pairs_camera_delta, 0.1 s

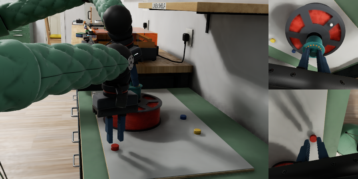R -52 128 761, -3 96 29, -90 10 -43, 20. L -5 -28 936, 22 87 45, -60 -25 76, 20. Camera 388, 3 -96 -29

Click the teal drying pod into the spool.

R: position x=+0 y=+2 z=+0 rotation rx=+0.1 ry=+0.0 rz=+0.0 | L: position x=-1 y=+2 z=+0 rotation rx=+0.0 ry=-0.2 rz=-0.1 grip=-20
